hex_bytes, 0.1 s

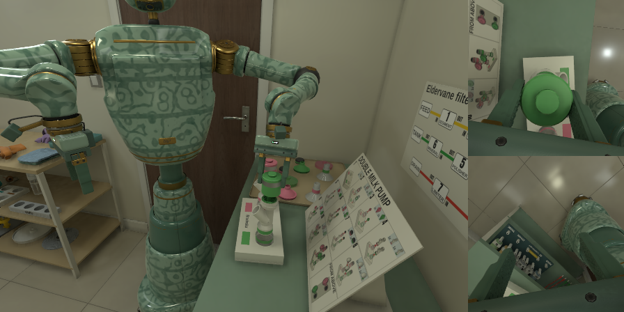R -352 275 478, 1 100 -1, -72 1 70, 80. L 105 327 570, -12 94 -32, -93 1 37, 53. Base. Camera 1366, 0 40 91, 100 0 0

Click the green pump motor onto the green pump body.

80080080080080080045A81180E8318147FD80C9C0800800800
